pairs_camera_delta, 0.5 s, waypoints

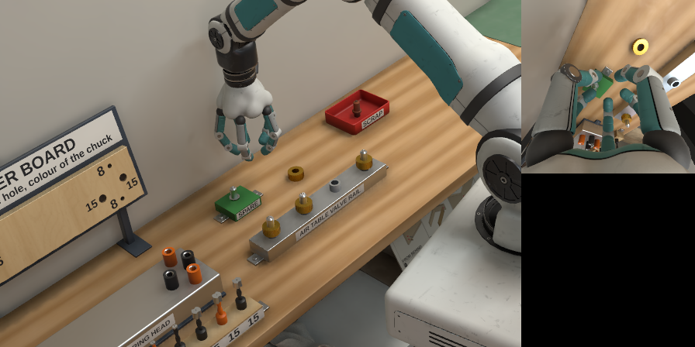R -18 -55 1690, 13 79 60, 43 50 -75, 41, tips 0 -28 146, 27 -9 147, 17 23 146, -17 23 147, -27 -9 146. Camera 1065, -12 -80 -59

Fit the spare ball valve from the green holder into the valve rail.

position x=-40 y=+57 z=-14 rotation rx=-0.4 ry=-0.9 rz=-0.3 grip=+1 thumb thumb_x=+0 thumb_y=+0 thumb_z=+0 index index_x=+0 index_y=+0 index_z=+0 middle middle_x=+0 middle_y=+0 middle_z=+0 ring ring_x=+0 ring_y=+0 ring_z=+0 little little_x=+0 little_y=+0 little_z=+0
